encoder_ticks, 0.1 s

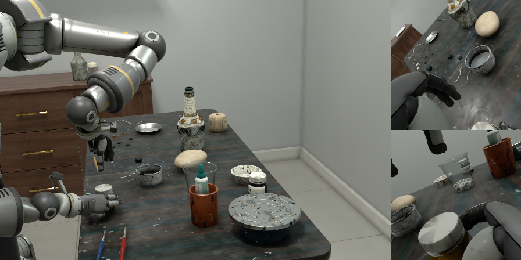R joints 23 13 -79 88 -151 9 -117, 276 231 779, -41 81 -42, 89 45 0, 55, tips 9 5 104, 20 72 105, 7 74 105, -9 36 47, -18 35 43. L joints 85 50 -118 136 74 -103 -149, 286 238 894, 0 0 -100, 47 -88 0, 57, tips 13 -5 104, 20 -74 105, 5 -74 105, -8 -34 55, -18 -33 50. Torso joints 272. Camera 1202 -620 1384, -55 78 -31, 82 56 -4
2309,2199,1144,3051,335,2145,713,55,9,5,104,20,72,105,7,74,105,-9,36,47,-18,35,43,3010,2620,709,3595,2895,872,348,57,13,-5,104,20,-74,105,5,-74,105,-8,-34,55,-18,-33,50,272

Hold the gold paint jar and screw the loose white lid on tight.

2309,2199,1144,3051,335,2145,713,71,12,-3,104,20,82,105,6,83,105,-9,33,51,-17,32,46,3083,2629,696,3614,2950,871,336,56,13,-5,104,20,-74,105,5,-73,105,-8,-34,54,-18,-33,50,272
